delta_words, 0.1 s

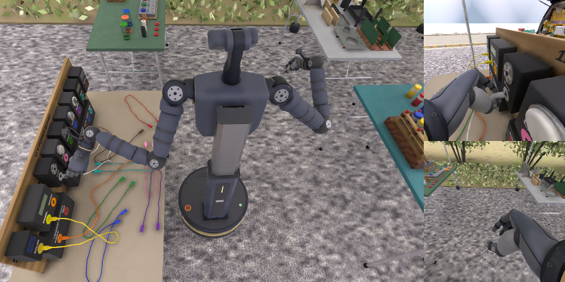R 485 940 1165, -51 85 15, 27 0 96, 13, tips 15 27 124, 16 67 126, 6 43 74, -10 40 66, -22 39 60. L -598 1070 521, -60 76 -25, -16 20 97, 4, tips 15 -33 124, 16 -60 126, 6 -45 63, -11 -43 57, -22 -41 51. Base. Camera 2057, 5 82 56, 100 -6 0

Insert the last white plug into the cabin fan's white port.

R right 0 close 1t500500500i500500499m500500500r500500500l500500500 L right 1 away 1 open 3t500502500i500497499m500500500r500500500l500500500 B500500500
